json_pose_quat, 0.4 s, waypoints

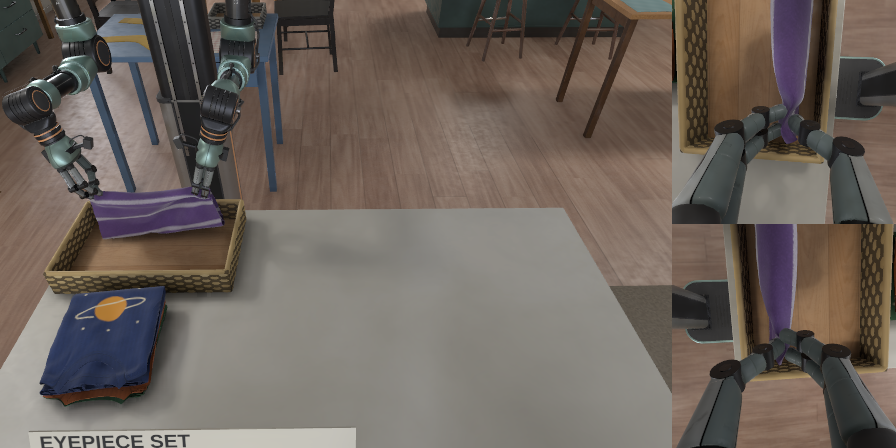R 400 -132 154, 7 33 -94, 100 0 7, 0, tips 0 -8 145, 12 4 147, -12 8 146. L 398 132 154, 7 -33 -94, -100 -1 -7, 2, tips 0 13 145, 12 -5 147, -12 -7 148. Base. Camera 1349 452 872, -75 1 -66, 1 100 0
{"right": {"position": [0.400, -0.132, 0.154], "rotation": [0.092, -0.691, -0.703, -0.142], "gripper": 0.000, "thumb": [0.000, -0.008, 0.145], "index": [0.012, 0.004, 0.147], "middle": [-0.012, 0.008, 0.146]}, "left": {"position": [0.398, 0.132, 0.154], "rotation": [0.091, 0.694, -0.699, 0.144], "gripper": 0.002, "thumb": [0.000, 0.013, 0.145], "index": [0.012, -0.005, 0.147], "middle": [-0.012, -0.007, 0.148]}, "base": [0.000, 0.000, 0.000]}

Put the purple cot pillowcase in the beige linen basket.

{"right": {"position": [0.398, -0.132, 0.137], "rotation": [0.090, -0.692, -0.703, -0.138], "thumb": [0.000, 0.002, 0.141], "index": [0.012, -0.005, 0.143], "middle": [-0.012, 0.000, 0.143]}, "left": {"position": [0.396, 0.131, 0.137], "rotation": [0.089, 0.695, -0.700, 0.140], "gripper": 0.000, "thumb": [0.000, 0.002, 0.141], "index": [0.012, 0.003, 0.143], "middle": [-0.012, 0.003, 0.143]}}
